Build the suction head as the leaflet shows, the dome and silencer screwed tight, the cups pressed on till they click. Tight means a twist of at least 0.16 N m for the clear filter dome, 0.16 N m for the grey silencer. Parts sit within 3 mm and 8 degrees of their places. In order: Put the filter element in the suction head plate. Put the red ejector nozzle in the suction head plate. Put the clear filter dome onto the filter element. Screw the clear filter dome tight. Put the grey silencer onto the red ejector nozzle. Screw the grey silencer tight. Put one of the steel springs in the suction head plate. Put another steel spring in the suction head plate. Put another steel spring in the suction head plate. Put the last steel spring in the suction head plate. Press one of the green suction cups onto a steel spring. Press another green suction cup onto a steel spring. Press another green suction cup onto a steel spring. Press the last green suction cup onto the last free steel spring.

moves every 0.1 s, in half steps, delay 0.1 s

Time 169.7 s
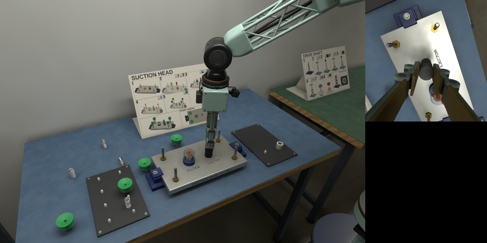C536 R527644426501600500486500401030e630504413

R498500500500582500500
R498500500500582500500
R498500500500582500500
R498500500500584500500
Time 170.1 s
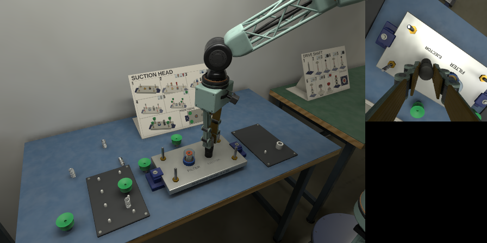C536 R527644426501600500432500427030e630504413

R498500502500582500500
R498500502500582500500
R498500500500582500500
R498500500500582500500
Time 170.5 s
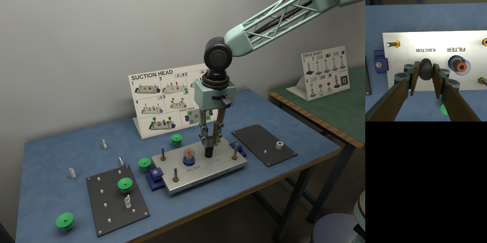C536 R527645426500600500402500480030e630504413

R498500500500582498500
R500500502500582498500
R500500502500582498500
R500500502500582498500
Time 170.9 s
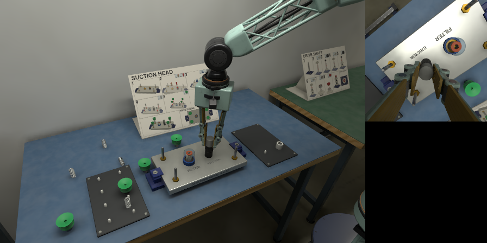C536 R527645426500600499408500539030e630504413

R500500500500584498500
R500500500500584498500
R500500500500582498500
R500500502500582498500
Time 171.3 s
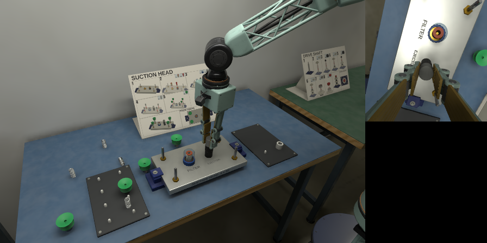C536 R527645426500600500454500589030e630504413

R500500500500572498512
R500500500500542498500
R500500500500516500500
hold
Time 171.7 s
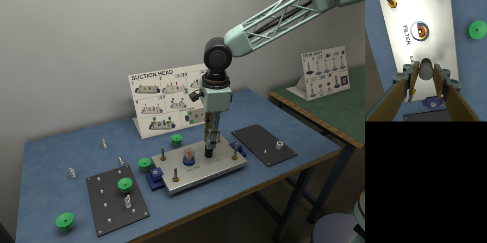C536 R527645426500600500487500599041e630504413

hold
hold
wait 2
R500500500500466500500
R500500500500432500500
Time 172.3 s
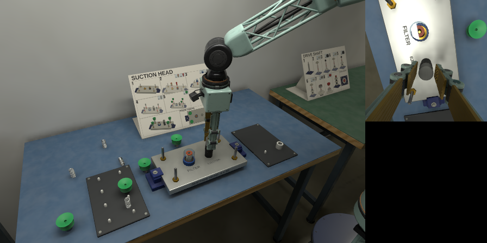C536 R527645426500600500485500599042e630504413

R500500500500418500500
R500500500500418500500
R500500500500418500500
R500500500498416500500
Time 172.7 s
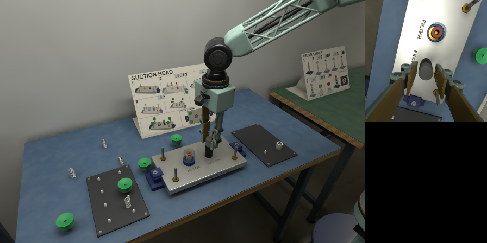C536 R527645426500600500432500573042e630504413

R500500500498416500500
R500500500500418500500
R500500500500418500500
R500500500500418500500
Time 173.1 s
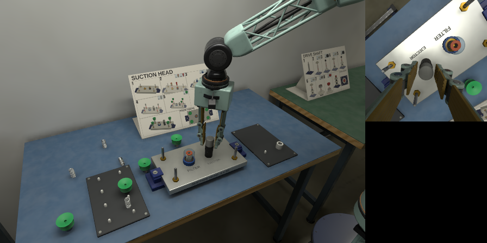C536 R527645426500600499404500528042e630504413

R500500502500418500500
R500500500500418500500
R500500500500418500500
R500500500500418500500
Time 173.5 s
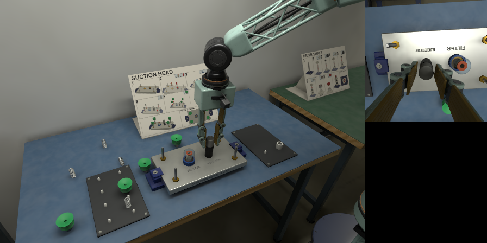C536 R527645426501600500405500468042e630504413

R500498500500418500500
R500500500498418500500
R500500500498418500500
R500500500500418500500
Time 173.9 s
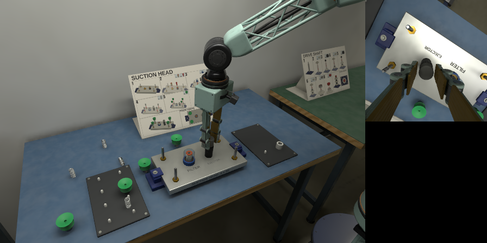C536 R527645426501600500441500419042e630504413

R500500500500418502500
R500500500500418502500
R500500500500418500500
R500500498500418500500
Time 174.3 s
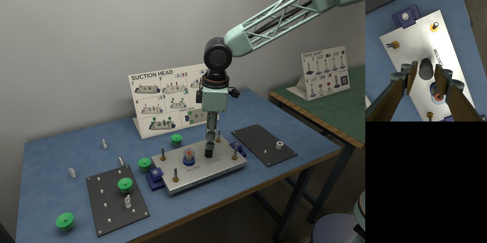C536 R527645426500600500506500400042e630504413

R500500500500418500500
R500500500500418500500
R500500500500418500500
R500500500500418500500
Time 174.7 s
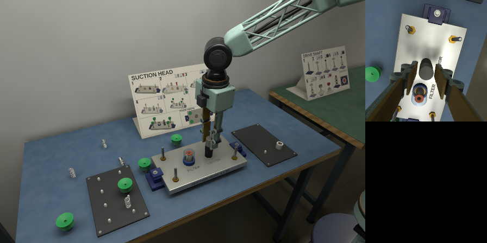C536 R527645426501600500556500417042e630504413

R500498500498418500500
R500500500498418500500
R500502502500420500500
R500500500500418502500
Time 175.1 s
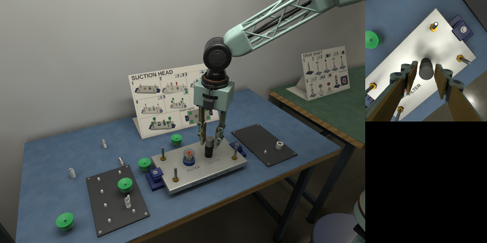C536 R527645426501600499596499471042e630504414

R500500500500418502500
R500498500500418500500
R500500500500418500500
R500502500500418500500
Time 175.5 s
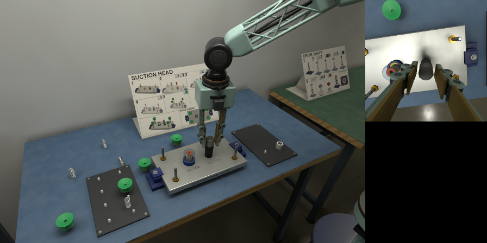C536 R527644426501600500595500531042e630504413

R500500500500418500500
R498500500498418500500
R500500500498418500500
R500500500500428500478
